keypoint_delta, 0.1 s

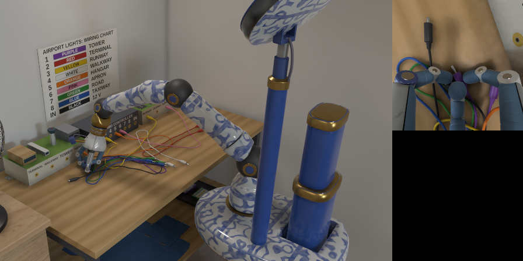R -373 960 1481, -25 94 -23, -6 22 97, 22, tips 0 -18 132, 16 9 133, 18 -10 95. Base. Camera 960, 2 46 89, 100 -4 0

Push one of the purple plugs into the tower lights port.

R505498508514504502507501493t500500500i500499500m499500501 B500500500
